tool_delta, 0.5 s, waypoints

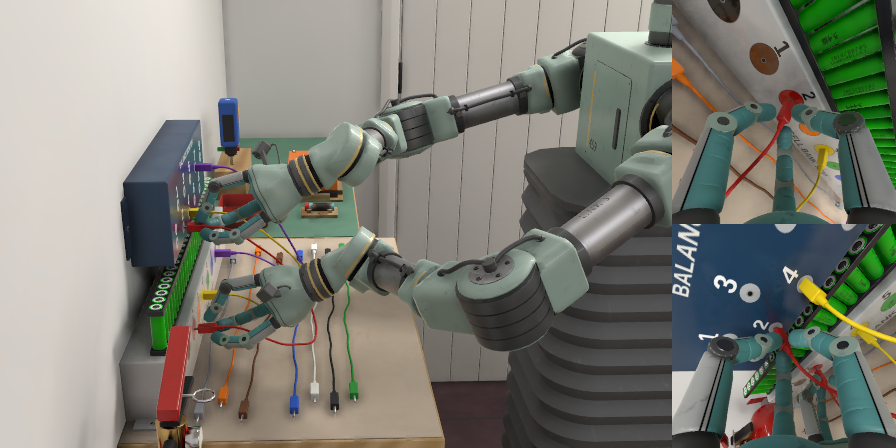R -195 440 1114, -90 43 -6, 43 90 4, 12, tips 0 -11 143, 13 7 144, -15 8 145. L -175 574 1047, -89 45 2, -45 -89 2, 20, tips 0 18 146, 16 -9 146, -16 -8 146. Base. Camera 635, 0 37 93, 100 0 0

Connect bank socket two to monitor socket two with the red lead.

R499508492523504503502t500496502i501501501m500500501 L498493493475505496502t500501500i500500500m499499500 B500500500
